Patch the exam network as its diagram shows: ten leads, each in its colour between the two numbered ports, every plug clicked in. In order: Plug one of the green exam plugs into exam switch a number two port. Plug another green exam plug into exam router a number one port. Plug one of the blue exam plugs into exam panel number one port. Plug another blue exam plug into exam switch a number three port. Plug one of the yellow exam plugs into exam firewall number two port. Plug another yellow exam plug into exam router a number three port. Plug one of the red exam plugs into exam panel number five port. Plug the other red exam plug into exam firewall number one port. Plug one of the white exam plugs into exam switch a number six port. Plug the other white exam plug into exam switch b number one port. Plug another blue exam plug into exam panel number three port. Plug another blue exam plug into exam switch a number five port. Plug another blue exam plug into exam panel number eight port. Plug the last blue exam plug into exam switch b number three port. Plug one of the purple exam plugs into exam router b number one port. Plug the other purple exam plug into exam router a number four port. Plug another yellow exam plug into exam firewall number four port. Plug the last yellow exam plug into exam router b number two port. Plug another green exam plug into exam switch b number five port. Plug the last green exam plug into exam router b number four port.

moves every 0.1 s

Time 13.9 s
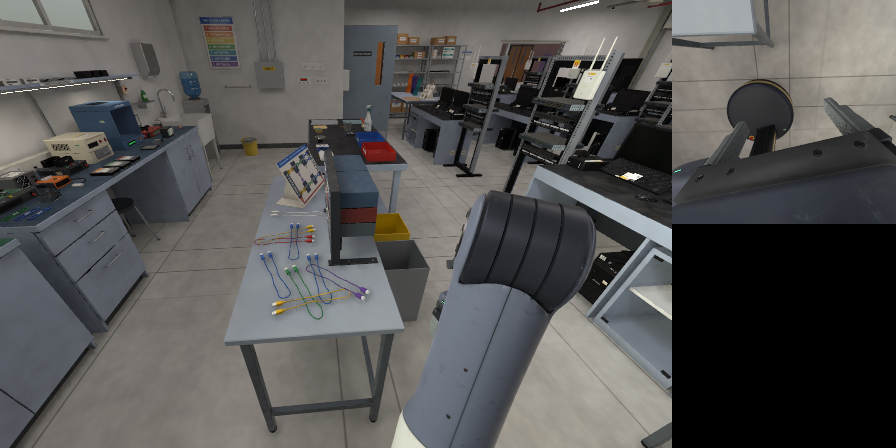C533 R571648354500600499594500534110e539536297 E480533

hold
E508502
E528506
E558512
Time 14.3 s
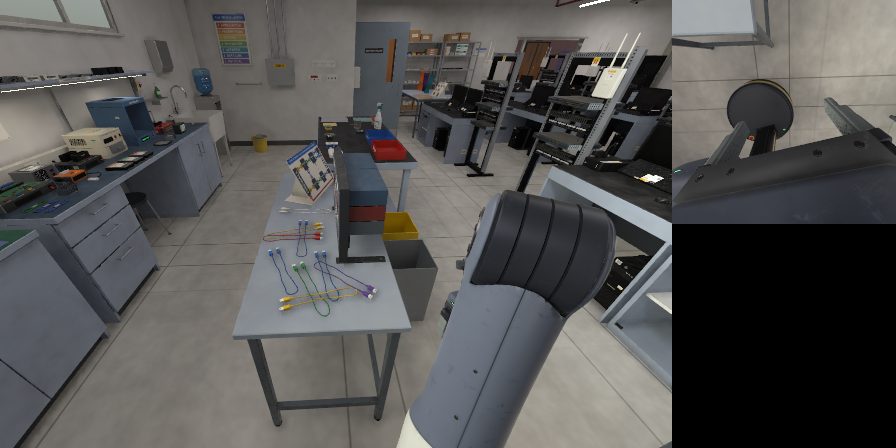C533 R579647349500600499596500528110e544535295 E484534

E590519
E618525
E639530
E653533
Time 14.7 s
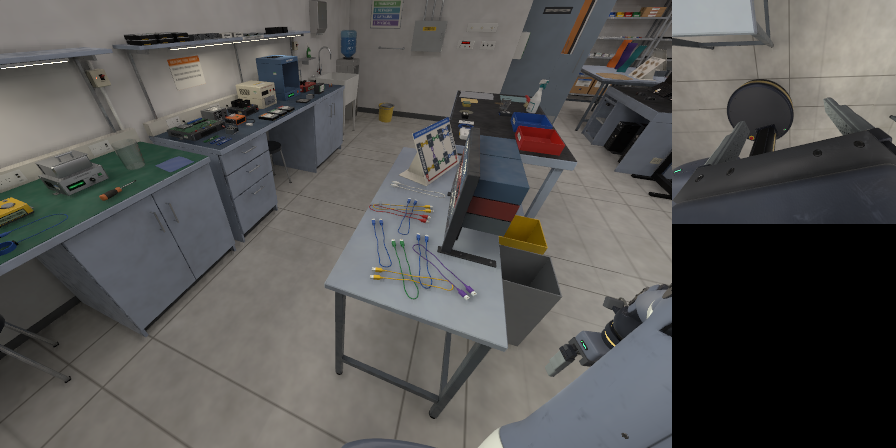C540 R629645294499600500597500478110e571533263 E513540

E655534
E648532
E631528
E605523
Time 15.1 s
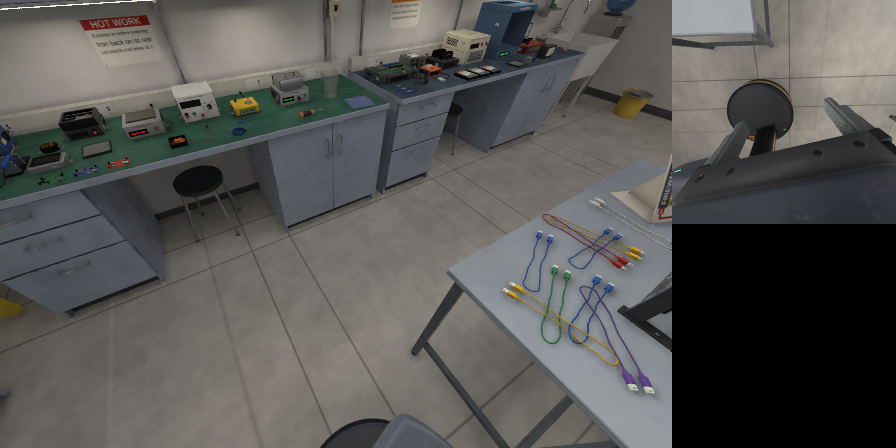C547 R643642204499600500566500425110e578530214 E549548

E573516
hold
hold
hold
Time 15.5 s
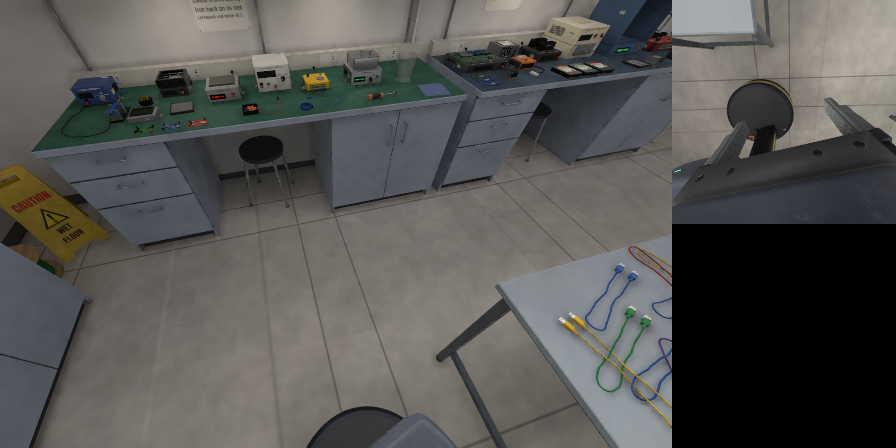C550 R636641178499600500550500414110e574529199 E560550

hold
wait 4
B500503497
B500508493
B500512489
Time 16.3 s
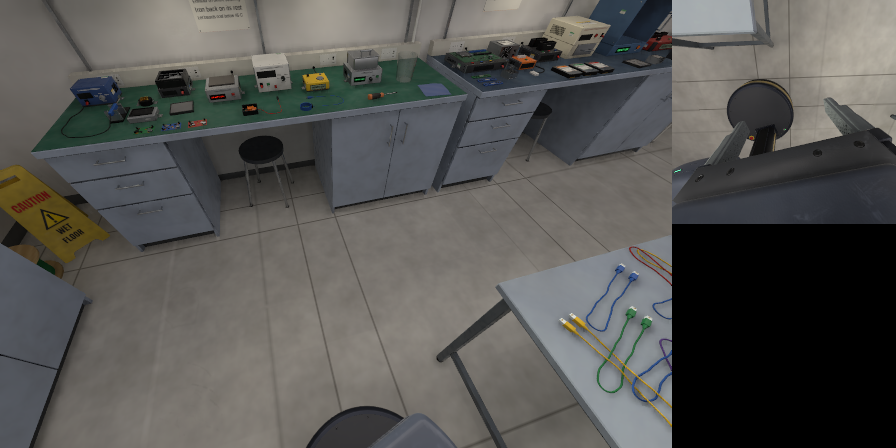C550 R636641177499600500550501413110e574529199 E560550

B500516485
B500520481
B500525477
B500529474
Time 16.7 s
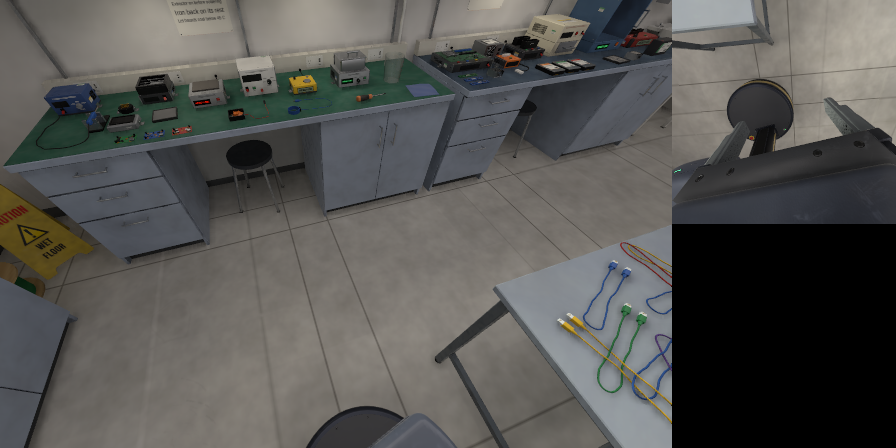C550 R636641177499600500550501413110e574529199 E560550

B500533470
B500537466
B501539464
R500500500 B501544459
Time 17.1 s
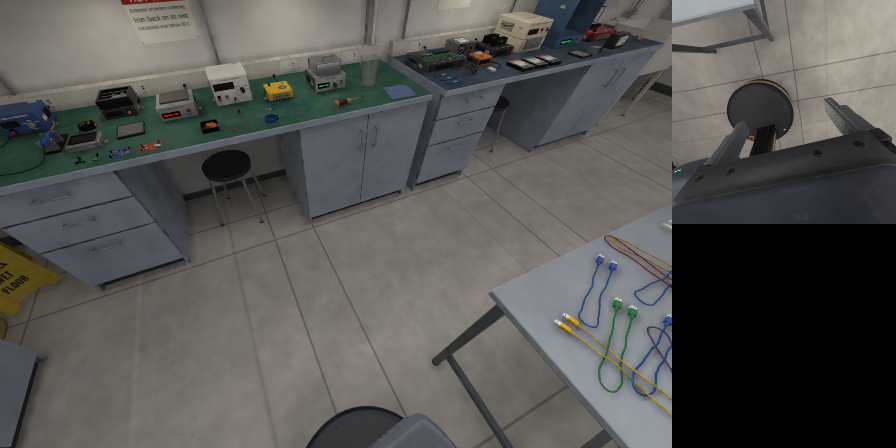C550 R636641177499600500550501413110e574529199 E560550

B501548456
B501551453
B501553451
B501556448
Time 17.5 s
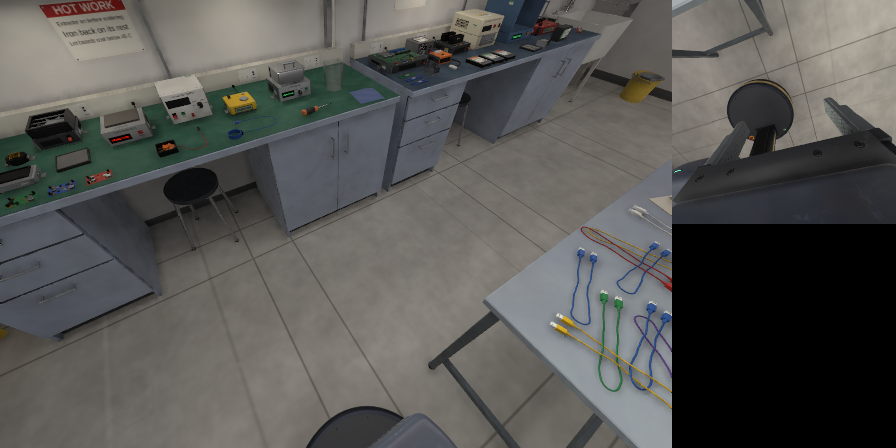C550 R636641177499600500550501413110e574529199 E560550

B502559446
B502562443
B502564441
B502567438
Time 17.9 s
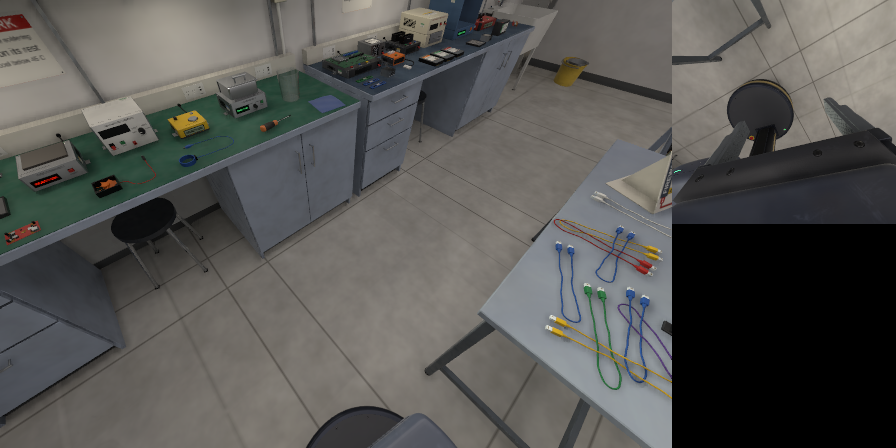C550 R636641177499600500550501413110e574529199 E560550

B503568437
B503570436
B503572433
B503574432
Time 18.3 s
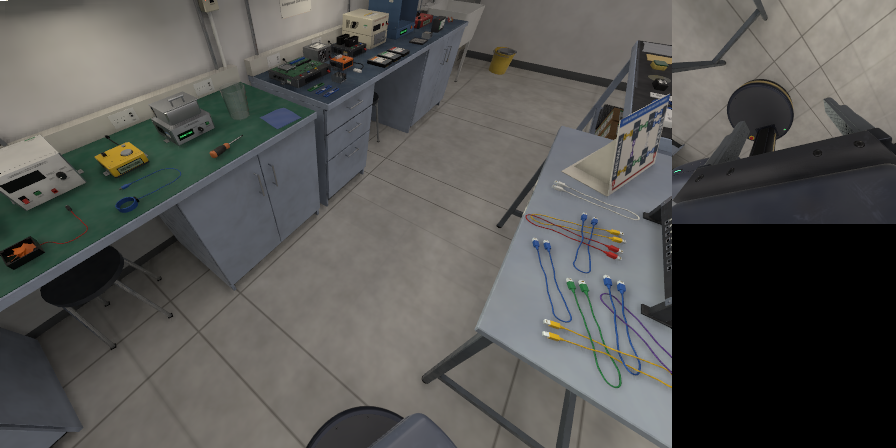C550 R636641177499600500550501413110e574529199 E560550

B503575431
B503574432
B504575430
B504575431
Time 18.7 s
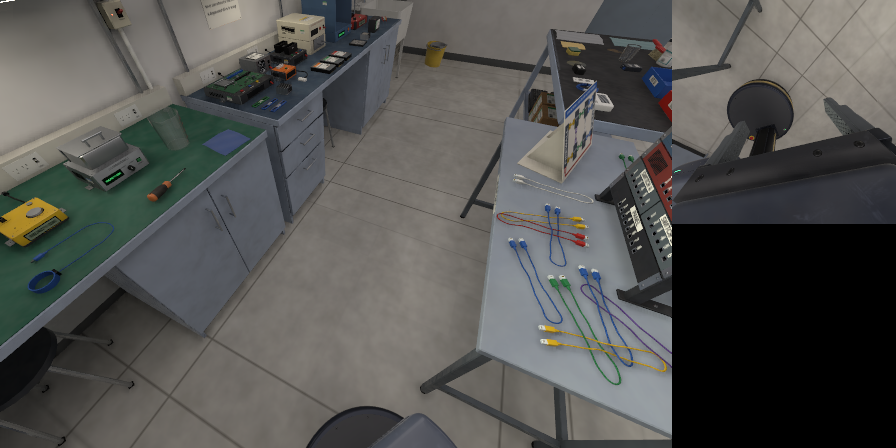C550 R636641177499600500550500413110e574529199 E560550

B503576430
B503576429
B503575431
B503574431
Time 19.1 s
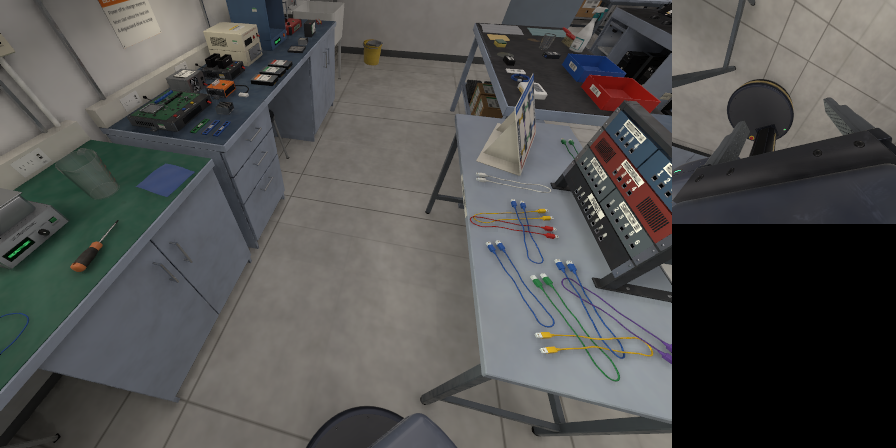C550 R636641177499600500550501413110e574529199 E560550

B503572433
B503572433
B503569437
B503568438
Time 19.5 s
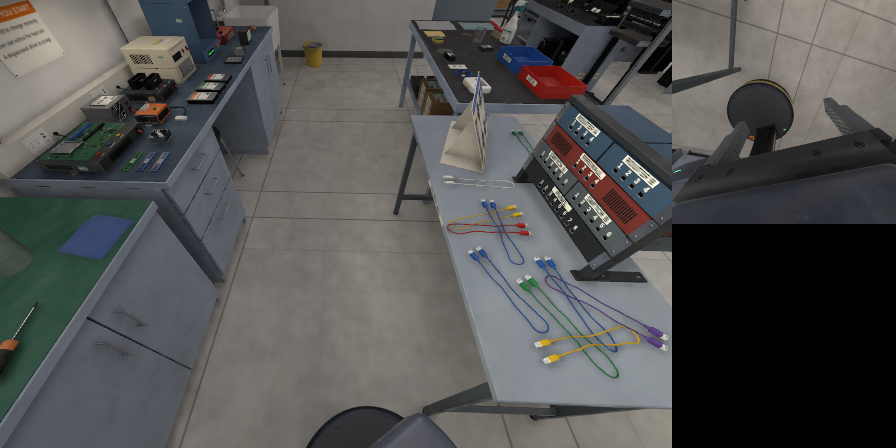C550 R636641177499600500550500413110e574529199 E560550

B502567439
B502563442
B502561443
B502559445
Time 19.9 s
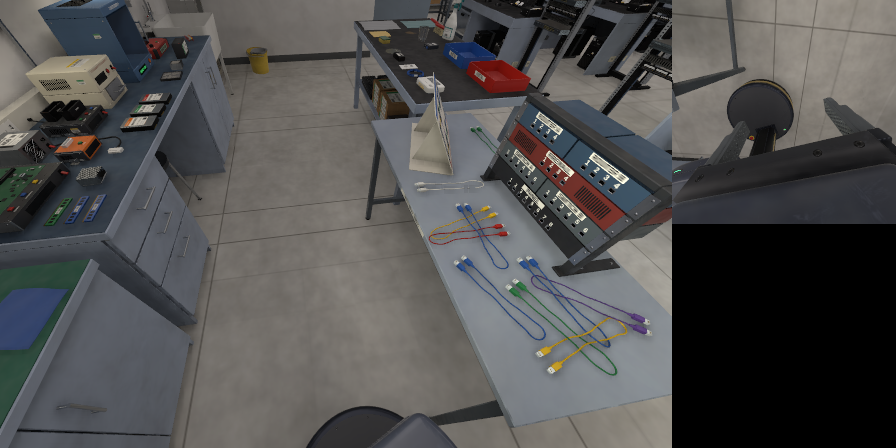C550 R636641177499600500550500413110e574529199 E560550

B502556448
B501552452
B501549454
B501546458
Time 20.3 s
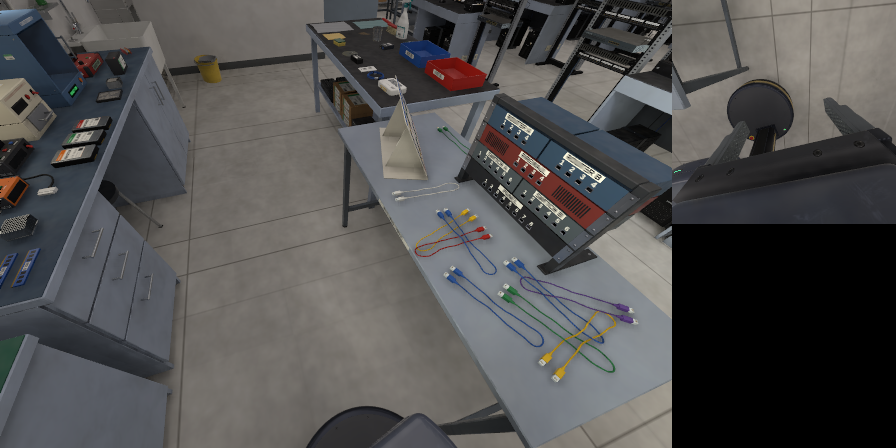C550 R636641177499600500550500413110e574529199 E560550

B501544460
B500539464
B500535467
B500531471
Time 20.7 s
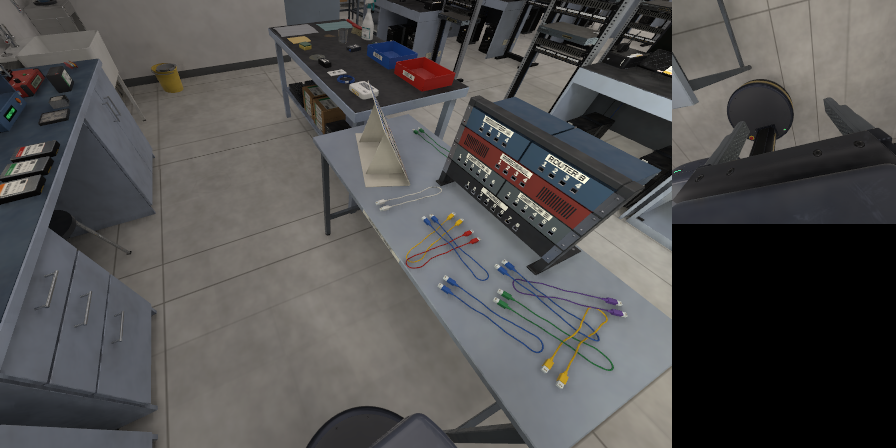C550 R636641177499600500550500413110e574529199 E560550

B501527475
B500524478
B500520482
B500515486
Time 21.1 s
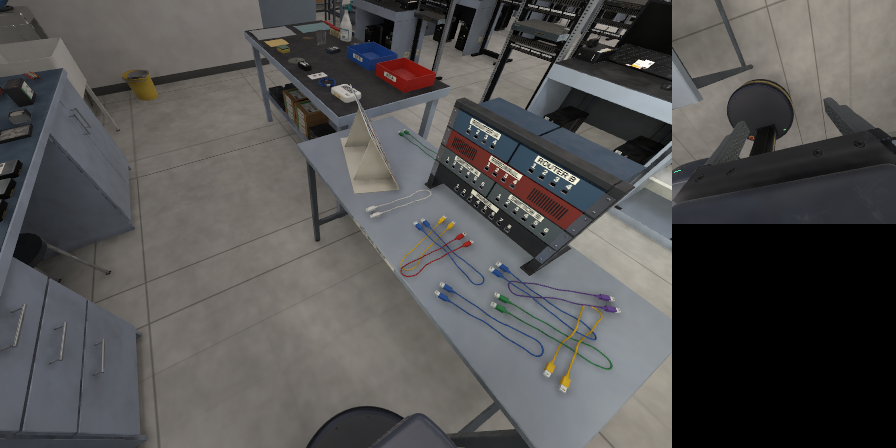C550 R636641177499600500550500413110e574529199 E560550

B500510491
B500506494
hold
B500504500
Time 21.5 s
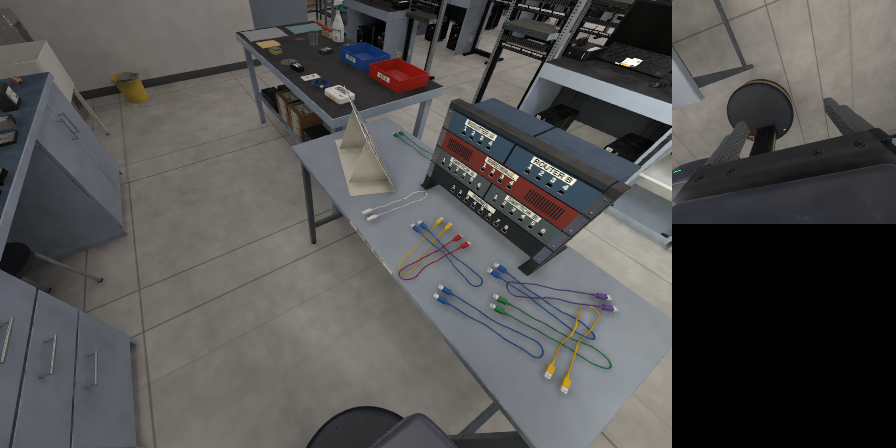C550 R636641177499600500550500413110e574529199 E560550

B501508501
B502513500
B503517500
B504522500
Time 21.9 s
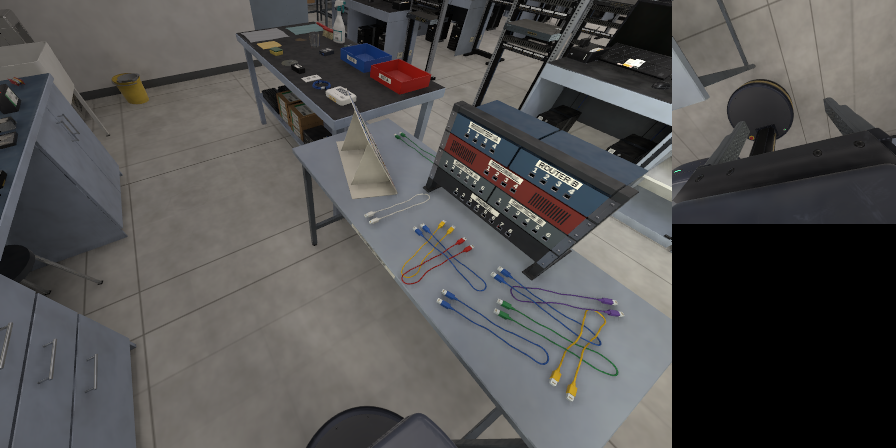C550 R636641177499600500550501413110e574529199 E560550

B504527500
B505532500
B506536500
B506541499
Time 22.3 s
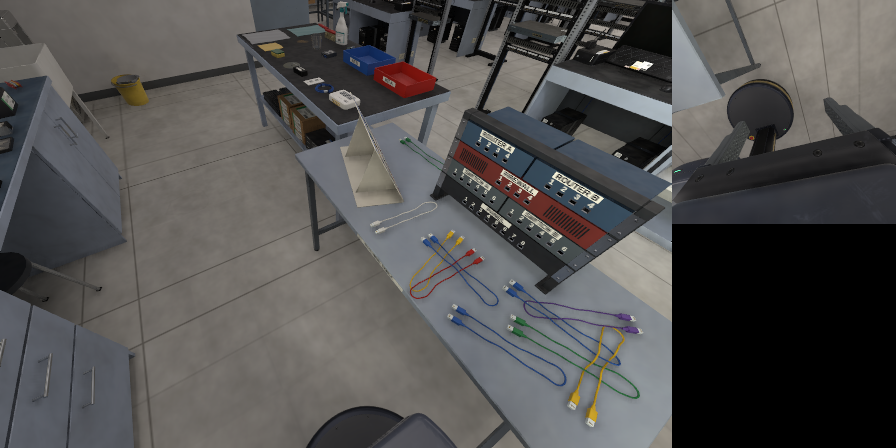C550 R636641177499600500550501413110e574529199 E560550

B507545499
B507548500
B508551500
B509555500
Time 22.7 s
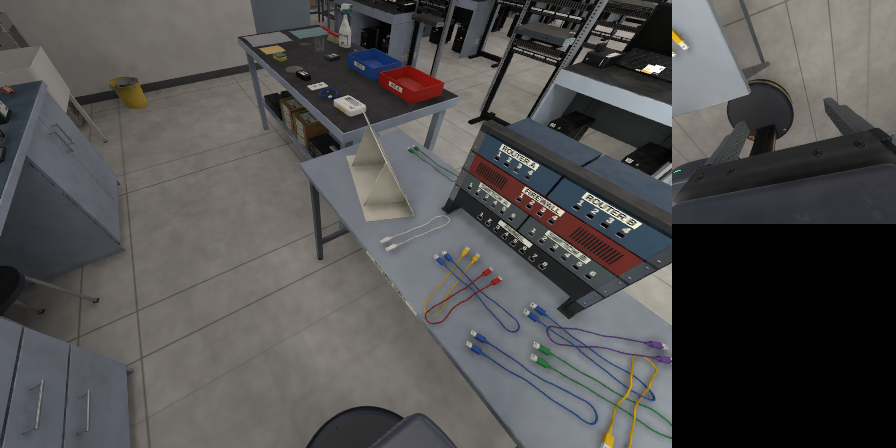C550 R636641177499600500550501413110e574529199 E560550

B510560499
B509562499
B510564500
B510566500
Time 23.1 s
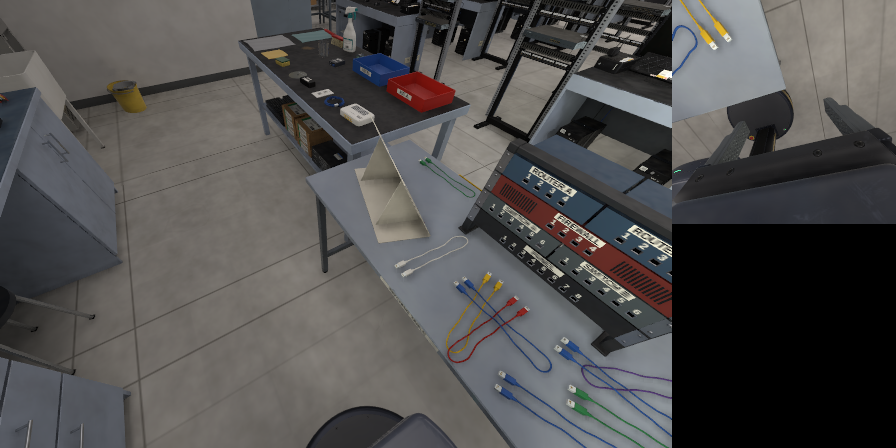C550 R636641177499600500550501413110e574529199 E560550

B511569500
B511570499
B511571499
B511572500
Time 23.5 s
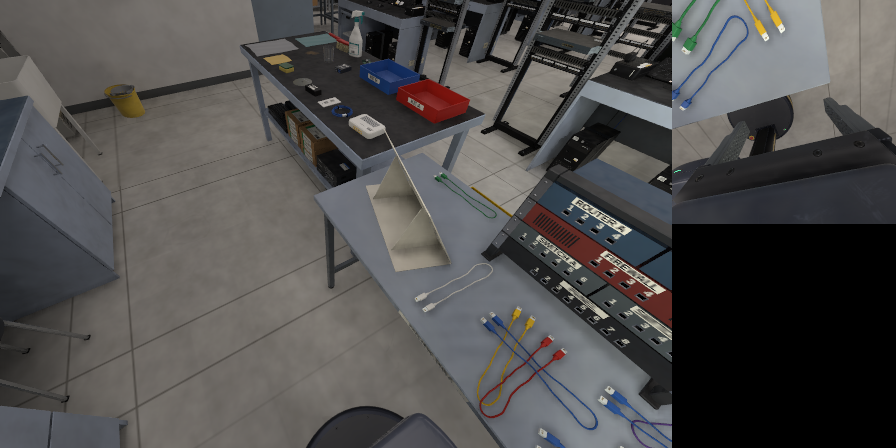C550 R636641177499600500550500413110e574529199 E560550

B512574500
B512574499
B512575499
B511573500
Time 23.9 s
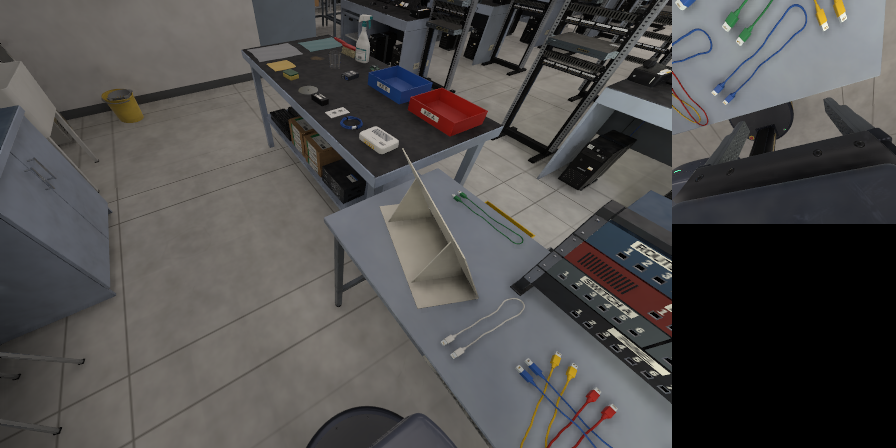C550 R636641177499600500550500413110e574529199 E560550

B511574500
B511572499
B511569499
B511570500
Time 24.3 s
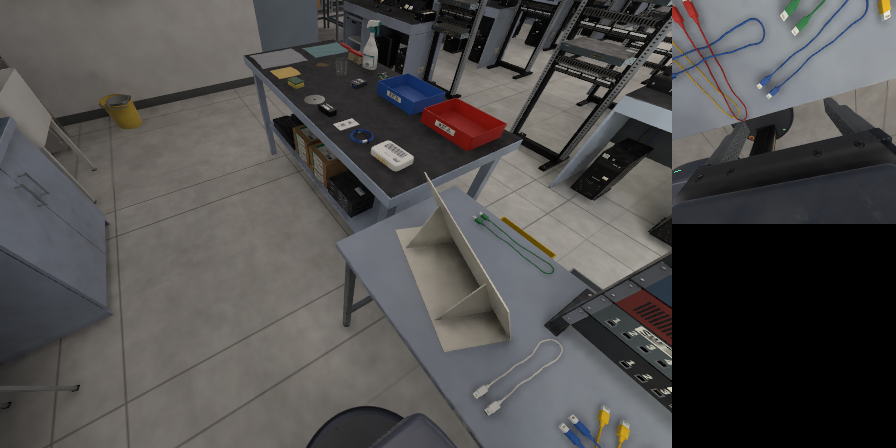C550 R636641177499600500550501413110e574529199 E560550

B510567500
B510565499
B510563499
B510560500
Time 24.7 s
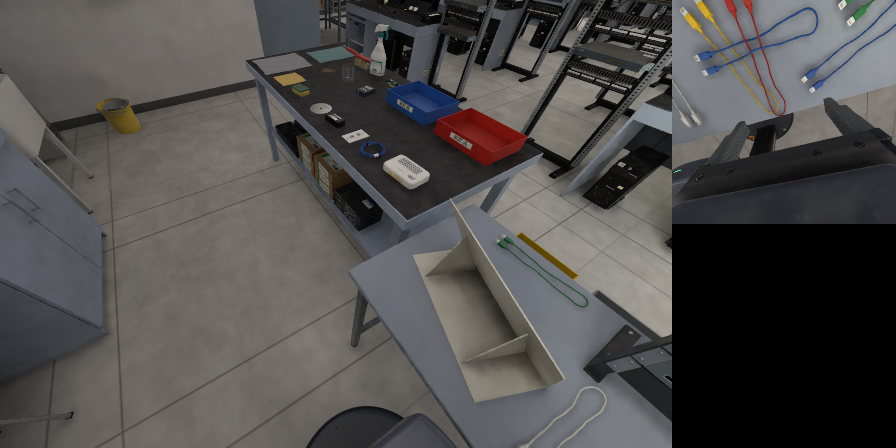C550 R636641177499600500550500413110e574529199 E560550

B509557500
B508554500
B508550500
B507545500
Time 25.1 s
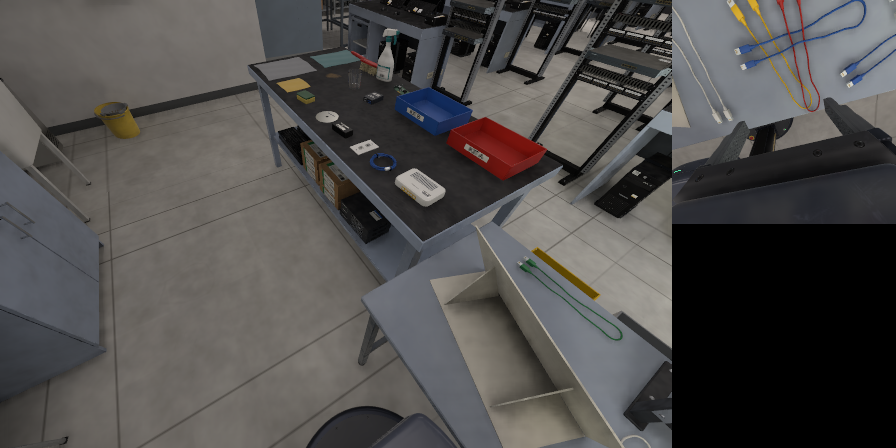C550 R636641177499600500550500413110e574529199 E560550

B506542499
B506538499
B505532500
B504528500
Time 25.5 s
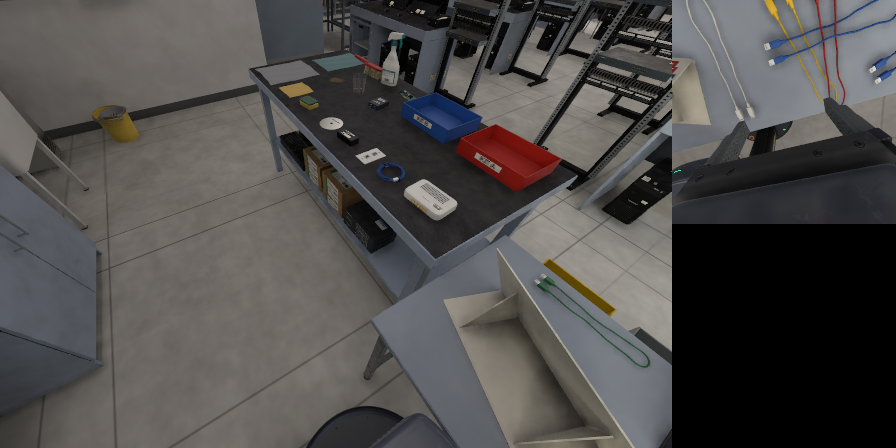C550 R636641177499600500550500413110e574529199 E560550

B504524500
B504520500
B502515500
B501509500
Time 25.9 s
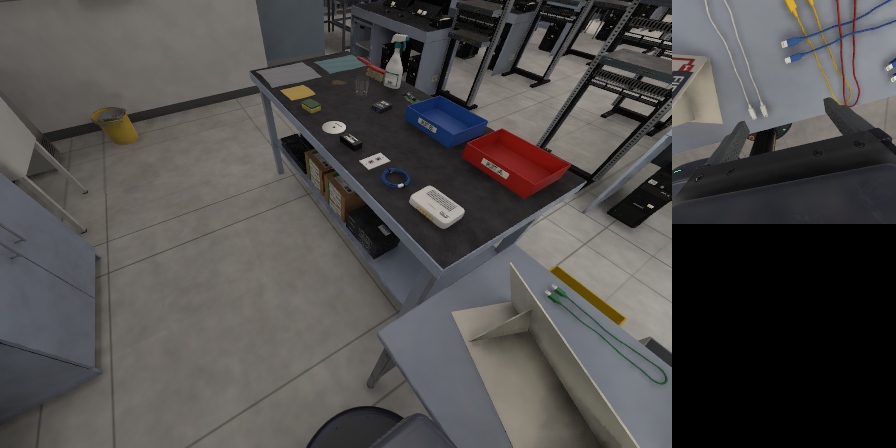C550 R636641177499600500550500413110e574529199 E560550

B501504500
hold
hold
hold
